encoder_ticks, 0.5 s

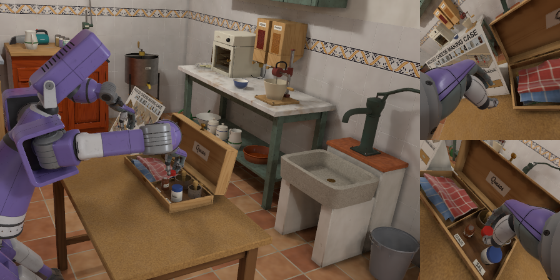R joints 131 32 -115 102 70 -42 59, 560 -19 126, -5 11 -99, 90 43 0, 24, tips 16 28 124, 24 66 125, 6 66 125, -10 43 56. L joints 120 80 -90 112 59 -72 61, 515 393 173, 0 0 -100, -92 -40 0, 36, tips 15 -21 124, 21 -72 126, 4 -72 126, -12 -73 121. Torso joints 412. Base. Camera -152 -1452 877, 49 80 -35, 86 -50 8
3541,2411,744,3203,2841,1575,2724,24,16,28,124,24,66,125,6,66,125,-10,43,56,3408,2954,1027,3323,2722,1230,2741,36,15,-21,124,21,-72,126,4,-72,126,-12,-73,121,412,0,0,2048

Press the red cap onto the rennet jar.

3490,2339,751,3175,2782,1585,2774,8,17,47,118,22,56,122,6,56,121,-10,43,56,3406,2953,1025,3323,2720,1233,2743,36,15,-21,124,21,-72,126,4,-73,126,-13,-72,122,414,0,0,2048
